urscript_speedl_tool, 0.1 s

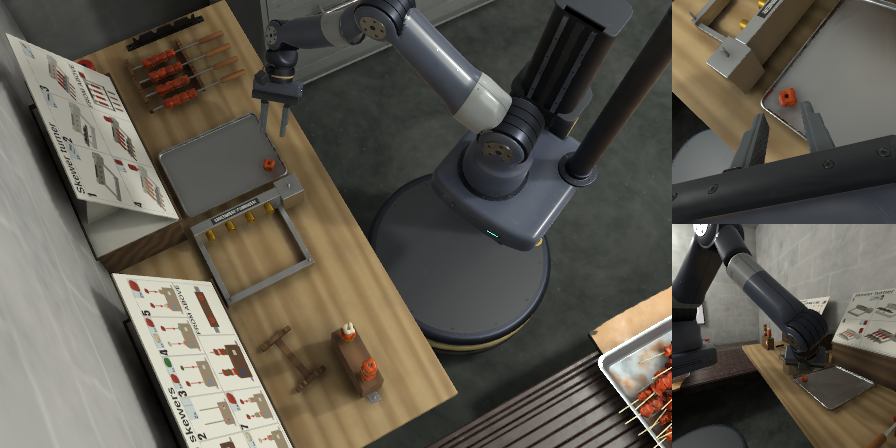R -128 1529 893, -14 71 -69, -98 1 20, 37. Base. Camera 1621, 1 92 39, 100 -2 0

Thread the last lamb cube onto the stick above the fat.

speedl(in_tool([-0.027, -0.001, 0.096, 0.00, 0.00, 0.00]), a=5)
rq_move(170)
set_base([0.000, 0.000, 0.00])
